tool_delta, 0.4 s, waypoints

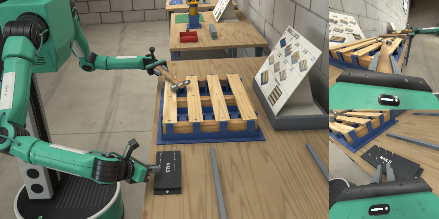R -77 706 974, 64 46 61, 69 0 -72, 14. L -46 646 1736, 38 -3 -93, -91 20 -38, 32. Base. Camera 749, -3 45 89, 100 6 0

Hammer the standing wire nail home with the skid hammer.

R500500500500500500500 L515507501501500536468 B500500500
